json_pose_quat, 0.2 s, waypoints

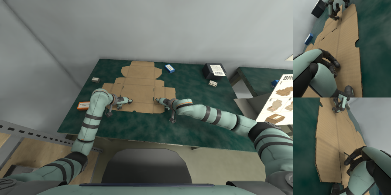R 449 -102 782, 24 -3 -97, 65 75 14, 30, tips 12 10 91, 13 69 91, 5 37 62. L 445 139 781, 8 5 -100, -51 86 0, 30, tips 13 -10 91, 13 -68 91, 5 -37 62. Base. Head 0 49. Camera 138 -1 1346, 55 0 -83, 0 -100 0
{"right": {"position": [0.449, -0.102, 0.782], "rotation": [0.121, 0.353, 0.927, 0.028], "gripper": 0.030, "thumb": [0.012, 0.010, 0.091], "index": [0.013, 0.069, 0.091], "middle": [0.005, 0.037, 0.062]}, "left": {"position": [0.445, 0.139, 0.781], "rotation": [0.043, -0.265, 0.963, 0.013], "gripper": 0.030, "thumb": [0.013, -0.010, 0.091], "index": [0.013, -0.068, 0.091], "middle": [0.005, -0.037, 0.062]}, "base": [0.000, 0.000, 0.000], "head": [0.001, 0.849]}

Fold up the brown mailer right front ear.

{"right": {"position": [0.451, -0.093, 0.780], "rotation": [0.122, 0.356, 0.926, 0.029], "thumb": [0.013, 0.010, 0.090], "index": [0.012, 0.068, 0.091]}, "left": {"position": [0.445, 0.140, 0.777], "rotation": [0.044, -0.265, 0.963, 0.011], "index": [0.013, -0.069, 0.091]}, "head": [-0.004, 0.848]}
